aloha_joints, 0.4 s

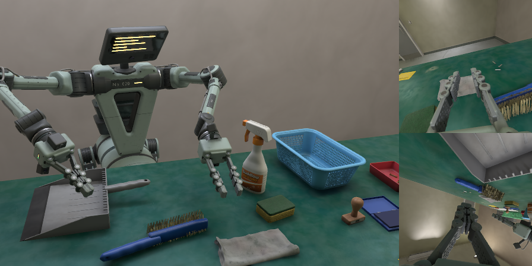R joints 113 48 -119 74 -51 24 -23, 819 -257 133, 76 44 -47, -49 87 1, 0. L joints 105 12 -121 52 46 -26 -101, 936 77 132, 94 -12 -31, -12 -99 0, 29. Torso joints 193. Camera 1557 -295 595, -83 38 -40, 40 92 4
[1.825, 0.216, -2.107, 0.913, 0.806, -0.452, -1.755, 0.25, 1.977, 0.844, -2.078, 1.286, -0.895, 0.415, -0.406, 0.00, 0.193]

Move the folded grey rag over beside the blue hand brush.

[1.942, 0.290, -2.107, 1.127, 0.904, -0.576, -1.795, 0.52, 2.006, 0.665, -2.245, 1.111, -0.950, 0.413, -0.147, 0.00, 0.193]
